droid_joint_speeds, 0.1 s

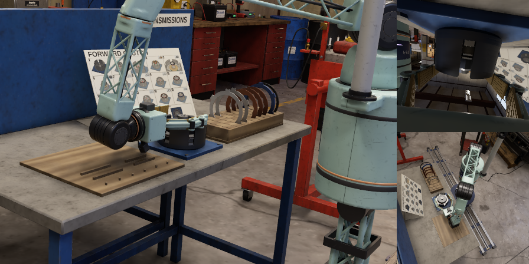R joints -49 76 94 -41 97 -7, 529 246 99, -1 -100 -1, 100 -1 0, 149. Torso joints 241. Camera -522 1673 535, 55 -79 -27, -81 -59 8

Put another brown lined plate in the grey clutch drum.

[0.07, -0.20, 0.26, -0.06, -0.15, 0.03, 0.12, 0.000]
